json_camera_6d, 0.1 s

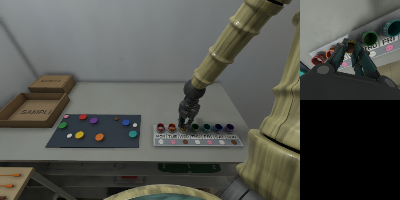R 182 126 714, 0 74 67, 74 46 -50, 21. Base. Head -24 42. Camera 638, 0 -74 -67
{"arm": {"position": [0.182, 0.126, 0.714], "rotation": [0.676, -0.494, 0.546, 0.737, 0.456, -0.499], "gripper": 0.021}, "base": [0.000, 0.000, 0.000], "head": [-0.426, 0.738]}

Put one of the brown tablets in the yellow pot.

{"arm": {"position": [0.182, 0.126, 0.714], "rotation": [0.676, -0.494, 0.546, 0.737, 0.456, -0.499], "gripper": 0.018}, "base": [0.000, 0.000, 0.000], "head": [-0.423, 0.738]}
